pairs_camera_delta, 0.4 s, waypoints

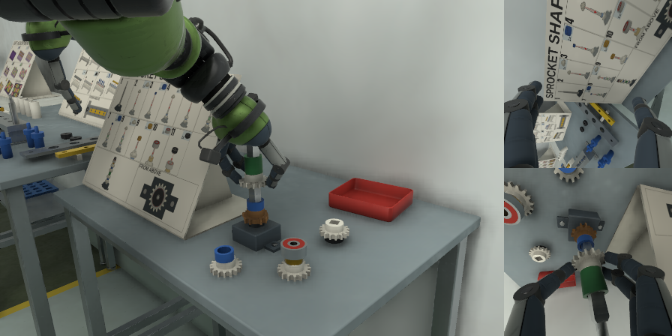R 7 13 700, 20 68 70, -85 -23 47, 36, tips 0 -27 145, 12 31 147, -12 22 145. L -318 -184 866, 37 48 79, -33 87 -37, 126, tips 0 75 145, 12 -74 147, -12 -74 147. Base. Camera 350, -4 -95 -32

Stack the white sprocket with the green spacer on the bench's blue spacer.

R: position x=-5 y=-100 z=-34 rotation rx=-0.1 ry=+0.0 rz=-0.1 grip=-12 thumb thumb_x=+0 thumb_y=+0 thumb_z=+0 index index_x=+0 index_y=-5 index_z=-1 middle middle_x=+0 middle_y=+5 middle_z=+1 | L: position x=+0 y=+0 z=+0 | base forward=+0 left=+0 turn_left=+0.0
